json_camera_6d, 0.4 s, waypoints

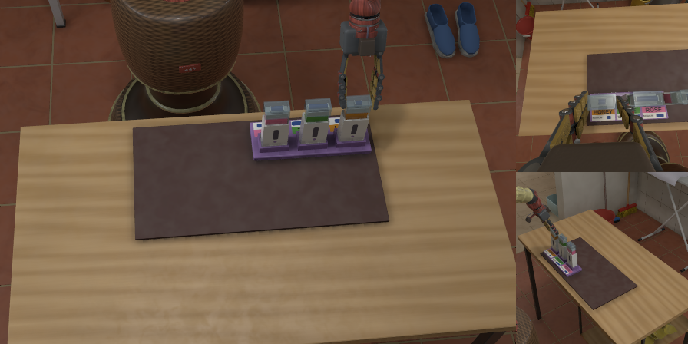R 225 -165 1770, 1 82 57, -99 6 -8, 55. Camera 2442, 4 -51 -86
{"arm": {"position": [0.225, -0.165, 1.770], "rotation": [0.102, 0.569, -0.816, -0.995, 0.065, -0.079], "gripper": 0.055}}

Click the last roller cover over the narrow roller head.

{"arm": {"position": [0.225, -0.162, 1.770], "rotation": [0.105, 0.577, -0.810, -0.994, 0.061, -0.085], "gripper": 0.047}}
